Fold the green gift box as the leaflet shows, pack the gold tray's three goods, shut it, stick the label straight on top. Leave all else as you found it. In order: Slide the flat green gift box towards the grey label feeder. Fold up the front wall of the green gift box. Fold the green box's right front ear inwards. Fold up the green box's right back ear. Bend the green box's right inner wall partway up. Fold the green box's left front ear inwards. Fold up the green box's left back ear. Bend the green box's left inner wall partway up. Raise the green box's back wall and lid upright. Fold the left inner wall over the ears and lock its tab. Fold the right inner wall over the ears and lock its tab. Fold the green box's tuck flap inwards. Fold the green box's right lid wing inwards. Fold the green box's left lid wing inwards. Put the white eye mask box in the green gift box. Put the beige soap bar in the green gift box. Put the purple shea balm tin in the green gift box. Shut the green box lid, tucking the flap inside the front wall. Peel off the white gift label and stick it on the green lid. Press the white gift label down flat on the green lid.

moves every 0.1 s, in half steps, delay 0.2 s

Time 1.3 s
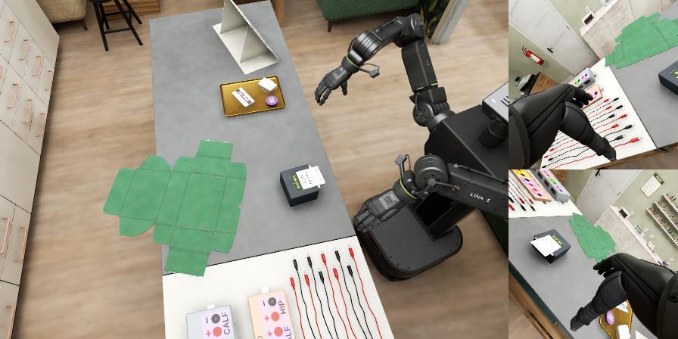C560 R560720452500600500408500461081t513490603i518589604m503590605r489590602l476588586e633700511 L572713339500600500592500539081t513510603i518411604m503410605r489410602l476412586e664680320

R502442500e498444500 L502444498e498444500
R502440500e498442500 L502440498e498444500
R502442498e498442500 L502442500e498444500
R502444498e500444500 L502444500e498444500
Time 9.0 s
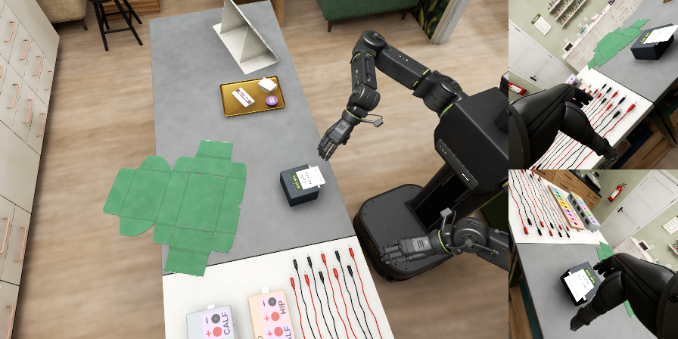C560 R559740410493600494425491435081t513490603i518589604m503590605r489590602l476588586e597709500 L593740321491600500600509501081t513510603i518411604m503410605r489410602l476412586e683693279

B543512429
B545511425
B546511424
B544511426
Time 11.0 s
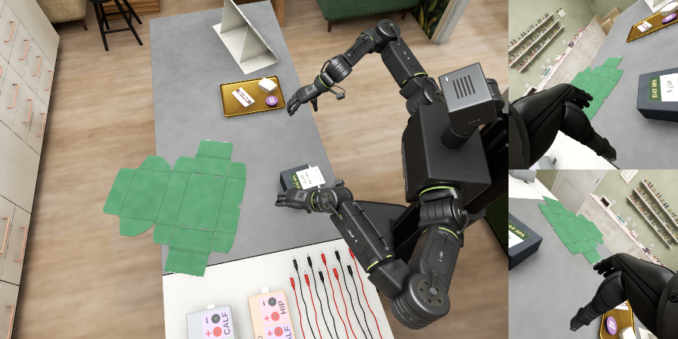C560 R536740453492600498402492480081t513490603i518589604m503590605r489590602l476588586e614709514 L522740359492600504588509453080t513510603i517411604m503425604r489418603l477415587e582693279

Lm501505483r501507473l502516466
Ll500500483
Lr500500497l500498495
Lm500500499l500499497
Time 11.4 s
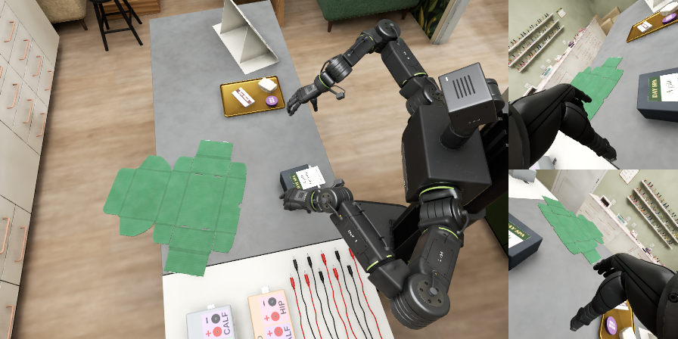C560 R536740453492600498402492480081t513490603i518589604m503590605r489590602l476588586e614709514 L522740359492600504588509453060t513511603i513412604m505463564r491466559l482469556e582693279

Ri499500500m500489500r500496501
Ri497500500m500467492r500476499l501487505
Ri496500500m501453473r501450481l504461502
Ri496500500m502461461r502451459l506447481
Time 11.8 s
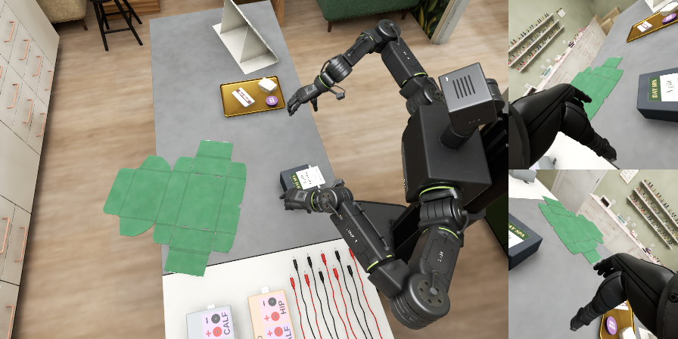C560 R536740453492600498402492480081t513490603i517589604m503582605r489587603l476587586e614709514 L522740359492600504588509453060t513511603i513412604m505463562r491466556l482467551e582693279

Rm502481467r502472457l505461461
Rm501495483r501493473l502484466
Rm500499494
Rr500501497l500501494
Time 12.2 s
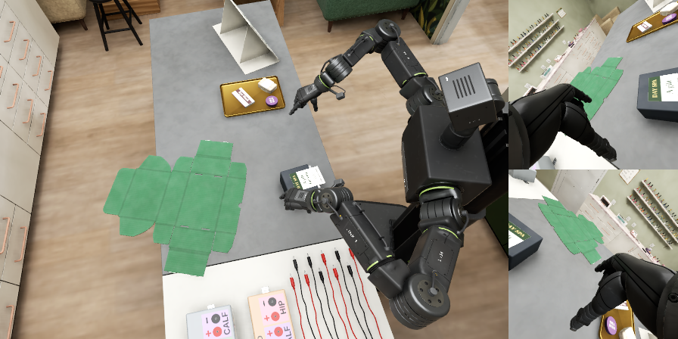C560 R536740453492600498402492480060t513490603i513588604m505537566r491533561l482531561e614709514 L522740359492600504588509453060t513511603i513412604m505463562r491466556l482467550e582693279

R484506496500502502500t500504501i500496501r500500499 L485506494500498502500t500496501i500505501
R442526483499506504500t500508500i500490497 L442524479501494504500t500492500i500510497
R397546470499510506500t500511496i500488491 L398544462503490507500t500489496i500512491e468536509
R364562461499514508500t500513490i500490488 L368560452503488507500t500487490i500509488
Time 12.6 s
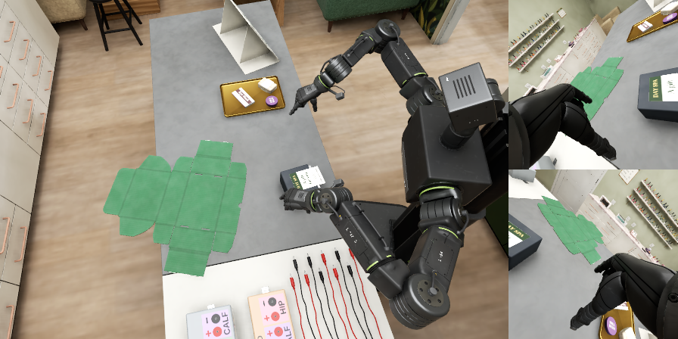C560 R535741453491600498402491480056t513492604i513584605m505536563r491534556l482532551e613709514 L521740359492600504588509453056t513508604i513416606m505463562r491466556l482467550e582694279

R351568457500514510500t500512487i500492489 L355568446503486509500t500488488i500508489
R351570457500514512500t500507491i500497494e386518426 L353568443503486509500i500503494
R353570457500514512500t500504495i500497497 L353566443502486510500t500496495i500503497
R353570457500516512500t500501500 L353566443502486510500t500497500i501503499
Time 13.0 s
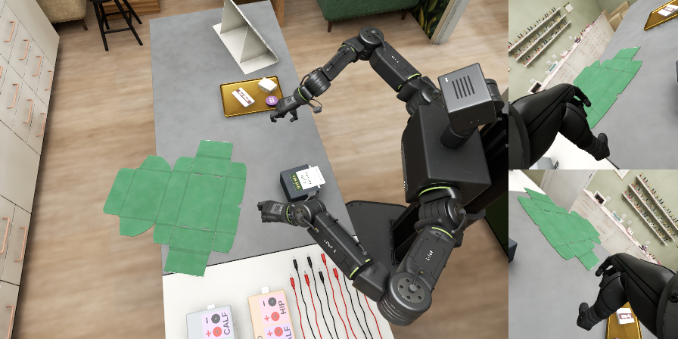C560 R514750448488599499402488487032t513508594i513569593m505536562r491533556l482532551e598710507 L501749352489599505590513459033t513492594i513431593m505463562r491466556l482467550e576699281

R349570457500516512500t500507499i501492498m500500498r500500498l500501498 L351566443502486512500t500501500i500501500e434538559
R349570457500516512500t500501500i500499500m500501500r500500499l500500499 L351568443502486512500t500498500i501503500e431548568
R349570457500516514500t500500499 L351566445502486512500t500491498i501509498m500500498r500500498l501500498e429558580
R353572457500516514500m500500501r500500501 L351564445502486512500t500500499i500499500m500501500r501500500l501500500
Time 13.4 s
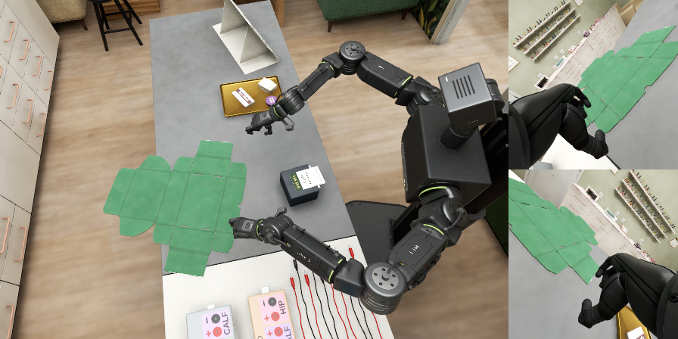C560 R490761441483599500402483495025t513513591i513564590m505536561r491533555l482533549e581715493 L477760344484599506592517465029t513490592i513433591m505463562r491466556l482467550e567704288

R370572462498514512500i500502500 L362564451502486510500t500502499m500500501r500500501
R407570472499510510500i500501500 L391568461502488510500m500500501r500500501
R446566482 L429574475
R477564490 L465578489501494506500
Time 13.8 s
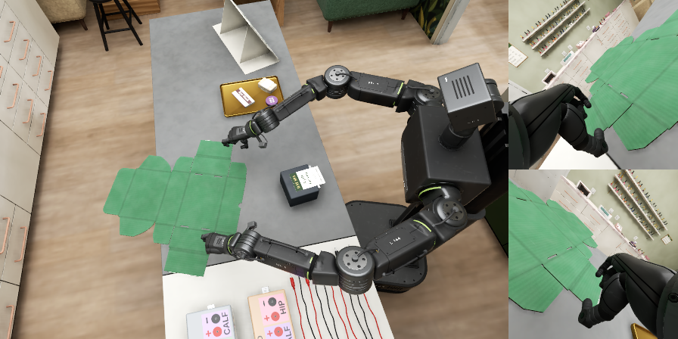C560 R467772434478598500402478503028t513511591i513567591m505537562r491533555l482532550e567723472 L454770335479598506594522472027t513488591i513433591m505464562r492467556l482467550e556715301

R495556495 L488570496
R502540498 L500548502
L504524503
hold
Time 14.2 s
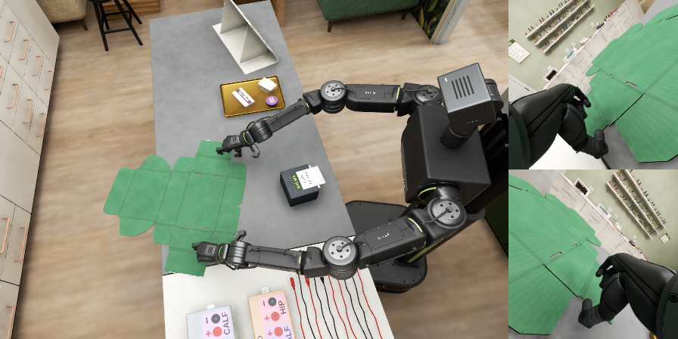C560 R462782433476597501403476504028t513511590i513568591m505537562r491533555l482532550e564730461 L447782333477597507594524475029t513489590i513432591m505463562r492466556l482467550e551728313

R504500501
hold
hold
hold
hold
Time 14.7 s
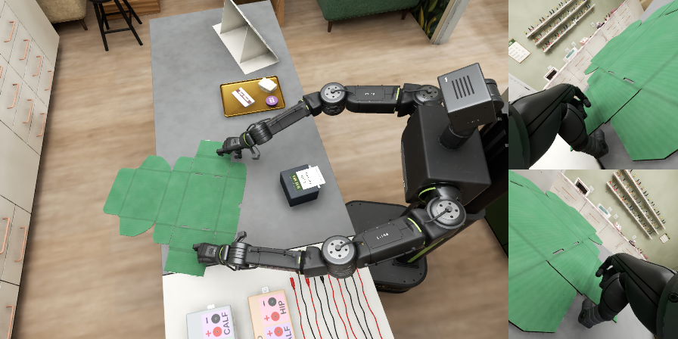C560 R462784433476597501403476504028t513511590i513568591m505537562r491533555l482532550e564732460 L447784333476597506594525475029t513489590i513432591m505463562r492466556l482467550e551730314

R506498503 L508496503
hold
L508494503
hold
L506496503
hold
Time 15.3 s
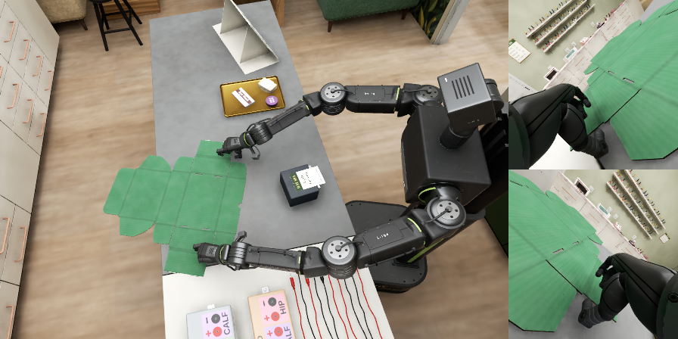C560 R462784433476597501403476504028t513511590i513568591m505537562r491533555l482532550e564732460 L447784333476597506594525475029t513489590i513432591m505463562r492466556l482467550e551730314

R504498503
hold
R504506501 L505506505
R503518496502502500500 L503518509
R501522496 L502522510
R501518496 L503516509498500500500
R503508496 L505506509
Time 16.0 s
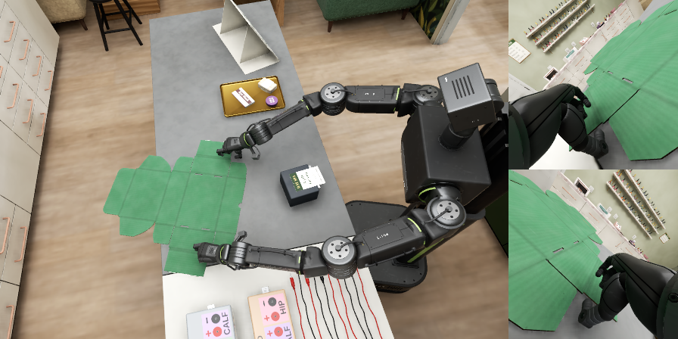C560 R462785433476597501403476505028t513511590i513568591m505537562r491533555l482532550e564733460 L447785334476597507594525475029t513489590i513432591m505463562r492466556l482467550e551730314

R503502492 L506502511
R502500488 L508502515500500500500
R500500484 L507500519
R500500486t501499500 L507500517
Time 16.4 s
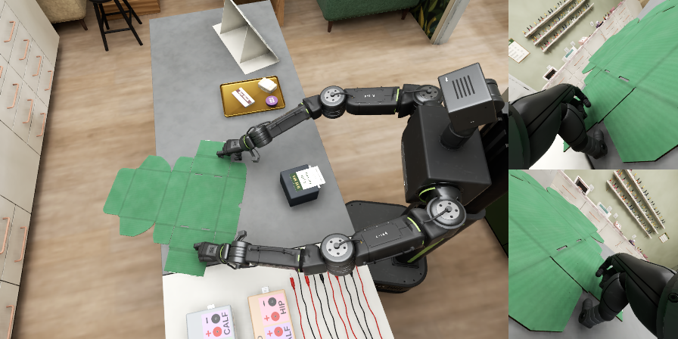C560 R462787432476597502403476505028t512512590i513568591m505537562r491533555l482532550e564734457 L447787335477597506594524475028t512488590i513432591m505463562r492466556l482467550e550732316

hold
Lt503501500
hold
Rt503499500
